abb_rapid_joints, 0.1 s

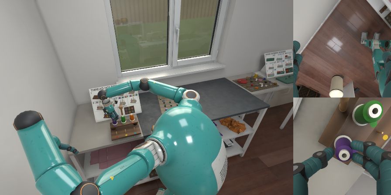R joints 119 22 -89 55 103 -91 -120, 566 12 129, -3 -14 -99, -100 6 2, 26, tips 0 -21 146, 12 21 146, -12 22 147. L joints 68 129 -29 101 -55 105 -79, 316 484 358, 0 0 -100, 0 -100 0, 126, tips 0 75 145, 12 -74 147, -12 -74 147. Torso joints 431. Base. Camera -195 528 892, 52 -65 -56, -80 -60 -6
T_ROB_R: MoveAbsJ [118.8,22.2,-89.1,55.1,103.1,-91.1,-120.3], vmax, fine, tool0;
T_ROB_R: g_MoveTo 26.1;
T_ROB_R: Set_thumb [0.0,-21.3,145.7];
T_ROB_R: Set_index [11.5,21.4,146.1];
T_ROB_R: Set_middle [-11.5,22.5,146.5];
T_ROB_L: MoveAbsJ [67.9,128.6,-29.5,101.0,-54.6,105.2,-79.4], vmax, fine, tool0;
T_ROB_L: g_MoveTo 126.1;
T_ROB_L: Set_thumb [0.0,75.1,145.5];
T_ROB_L: Set_index [11.5,-74.1,146.5];
T_ROB_L: Set_middle [-11.5,-74.1,146.5];
Set_torso [430.8];
Set_base [0.0,0.0,0.0];

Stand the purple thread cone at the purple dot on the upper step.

T_ROB_R: MoveAbsJ [121.2,23.8,-87.3,55.1,104.1,-94.4,-120.0], vmax, fine, tool0;
T_ROB_R: g_MoveTo 42.4;
T_ROB_R: Set_thumb [0.0,-31.3,145.7];
T_ROB_R: Set_index [11.5,30.4,146.1];
T_ROB_R: Set_middle [-11.5,30.5,146.5];
Set_base [-0.1,-0.1,0.0];
